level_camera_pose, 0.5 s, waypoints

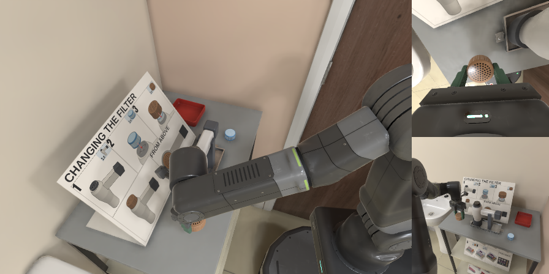R -40 642 284, 0 100 0, 50 0 86, 57. Base. Camera 1558, -1 75 66, 100 2 0
R490660321500600500550500586057 B500500500

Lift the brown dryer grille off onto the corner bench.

R490674321500600500551500586071
